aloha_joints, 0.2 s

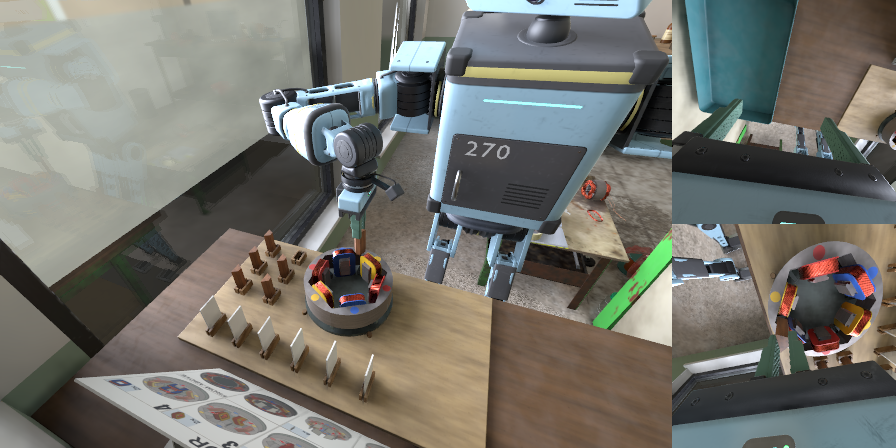R joints 89 68 -78 134 -94 93 -25, 328 -286 1017, 0 0 -100, 100 0 0, 14. L joints 116 45 -77 70 -88 115 -154, 530 372 1228, 0 0 -100, 0 -100 0, 110. Torso joints 497. Base. Camera 840 -101 1474, -71 -33 -63, -39 92 -5
[2.027, 0.793, -1.336, 1.227, -1.540, 2.006, -2.682, 1.00, 1.547, 1.194, -1.353, 2.332, -1.641, 1.626, -0.440, 0.13, 0.497, 0.000, 0.000, 0.000]

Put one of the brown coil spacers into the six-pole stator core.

[2.027, 0.793, -1.336, 1.226, -1.540, 2.006, -2.682, 1.00, 1.497, 1.192, -1.380, 2.326, -1.706, 1.585, -0.444, 0.07, 0.497, 0.000, 0.000, 0.000]
